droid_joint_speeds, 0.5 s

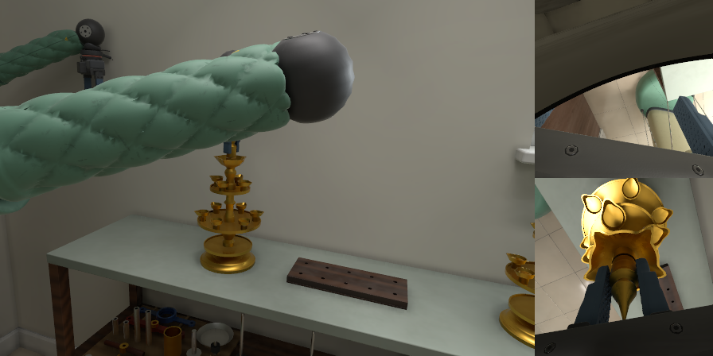R joints 110 34 -95 104 -73 92 -40, 732 -57 332, 0 0 -100, 95 32 0, 26. L joints 126 80 -95 115 -71 114 -142, 562 521 431, 0 0 -100, 0 -100 0, 110. Torso joints 609. Base. Camera 150 -852 500, 65 72 -24, 75 -66 6

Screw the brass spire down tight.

[0.16, -0.01, -0.20, 0.01, 0.10, -0.14, 2.02, 1.00, 0.00, 0.00, 0.00, 0.00, 0.00, 0.00, 0.00, 0.00, 0.000, 0.000, 0.000, 0.000]
